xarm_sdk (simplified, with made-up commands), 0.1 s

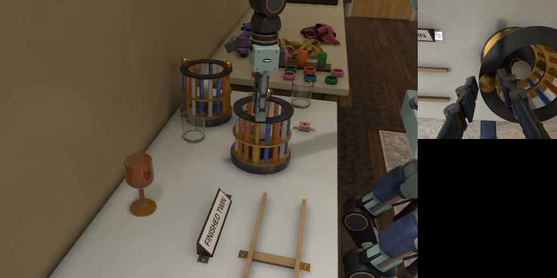R 497 161 198, 0 0 -100, 32 -95 0, 34. Base. Camera 371 1114 669, 23 -83 -51, -96 -27 0
arm.set_servo_cartesian([496.8, 160.9, 198.3, 179.8, -0.1, 18.5])
arm.set_gripper_position(208)
base.move(0.0, 0.0, 0.0)

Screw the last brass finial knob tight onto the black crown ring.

arm.set_servo_cartesian([496.6, 160.8, 198.4, 179.8, -0.1, 18.5])
arm.set_gripper_position(122)
